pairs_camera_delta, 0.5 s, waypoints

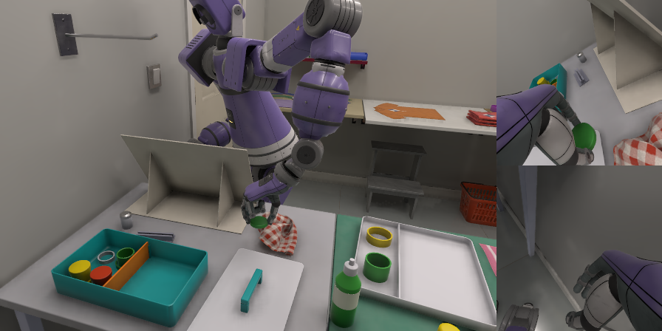R -240 136 1444, 38 83 40, -92 38 8, 30, tips 15 24 124, 21 69 126, 4 69 125, -12 70 122. L 28 138 837, -2 91 40, 100 4 -4, 23, tips 15 -20 124, 14 -73 125, 7 -44 63, -10 -42 56. Base. Camera 1388, 2 -92 -40

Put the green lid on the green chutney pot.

R: position x=-1 y=-1 z=-1 thumb thumb_x=+0 thumb_y=+0 thumb_z=+0 index index_x=+0 index_y=+0 index_z=+0 middle middle_x=+0 middle_y=-1 middle_z=+0 ring ring_x=+0 ring_y=+0 ring_z=+0 | L: position x=-120 y=+17 z=-31 rotation rx=+0.0 ry=-13.1 rz=-5.6 grip=-15 thumb thumb_x=+2 thumb_y=-37 thumb_z=-13 index index_x=+7 index_y=+37 index_z=-14 middle middle_x=+0 middle_y=+0 middle_z=+0 ring ring_x=+0 ring_y=-1 ring_z=-1 | base forward=+0 left=+0 turn_left=+0.1
